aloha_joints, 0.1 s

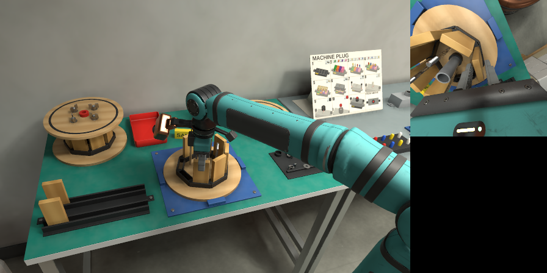R joints -5 -9 108 0 81 -42, 558 45 117, 0 0 -100, -73 68 0, 28. Camera 38 474 728, 61 -51 -60, -61 -79 5
[-0.092, -0.162, 1.890, -0.005, 1.412, -0.731, 0.25]

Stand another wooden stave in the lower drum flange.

[-0.093, -0.164, 1.805, -0.005, 1.499, -0.730, 0.25]
